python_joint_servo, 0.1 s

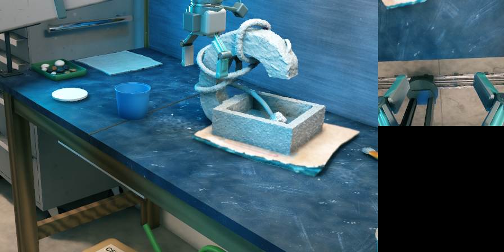R joints 21 101 175 175 0 -101 -21, 794 -283 244, 0 0 -100, 0 -100 0, 96. Torso joints 608. Camera -21 -1201 613, 60 71 -37, 77 -64 2
arm.servo_j([0.363, 1.762, 0.175, 0.175, -0.004, -1.761, -0.363])
arm.gripper.move(0.096)
torso.move(0.608)

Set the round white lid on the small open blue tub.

arm.servo_j([0.278, 1.751, 0.163, 0.163, 0.000, -1.751, -0.278])
